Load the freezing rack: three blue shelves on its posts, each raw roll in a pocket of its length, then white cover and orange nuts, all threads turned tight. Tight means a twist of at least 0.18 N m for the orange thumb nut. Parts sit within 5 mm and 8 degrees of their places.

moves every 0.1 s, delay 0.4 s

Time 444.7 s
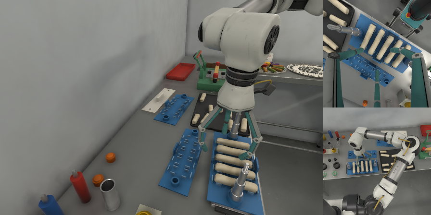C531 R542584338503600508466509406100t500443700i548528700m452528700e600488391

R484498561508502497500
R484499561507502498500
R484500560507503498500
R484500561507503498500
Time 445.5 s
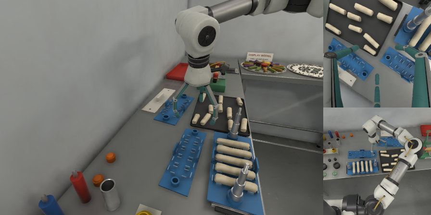C531 R531584380511597523462526411127t500430700i561535700m440535700e603490394

R485501559507503498500
R486502554506502498500
R488502548505501499500
R491502535
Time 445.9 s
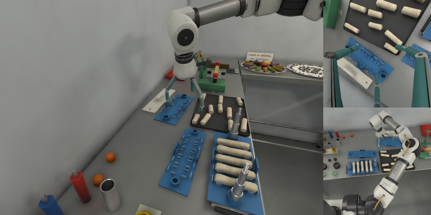C531 R525584401516594530460534415127t500430700i561535700m440535700e600492393

R495502524
R497502512
hold
hold
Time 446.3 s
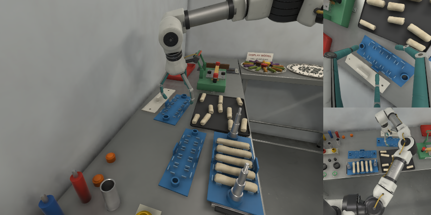C531 R520585420519592535459540418127t500430700i561535700m440535700e594496390

hold
hold
R501503498
R501508498
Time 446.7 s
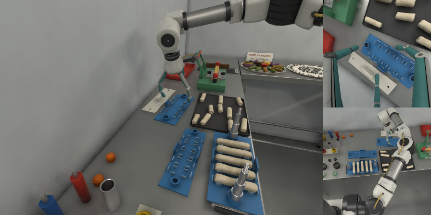C531 R518586425518591536459540418127t500430700i561535700m440535700e593498390

R501516498
R501521499t500502500i499500500m502499500
R501520499t500508500i494497500m506496500
R501515499t500511500i491495500m510494500
R500507499t500511500i491495500m510494500
Rt500512500i501501500m499501500
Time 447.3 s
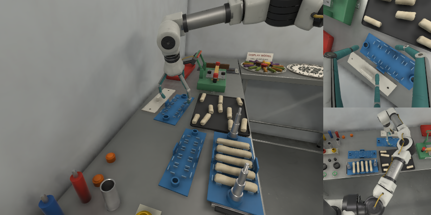C531 R518588424518591536459540418127t500430700i561535700m440535700e592499390

R501501499t500512500
Rt500504500i499501500m502501500
Ri492496500m509496500
Rt500503499i486493500m514492500
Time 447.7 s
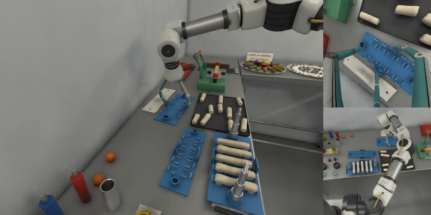C531 R518594424518591536459540418111t500441700i556531700m445530699e592502390

Rt500507499i484492500m516491500
hold
hold
R501495498
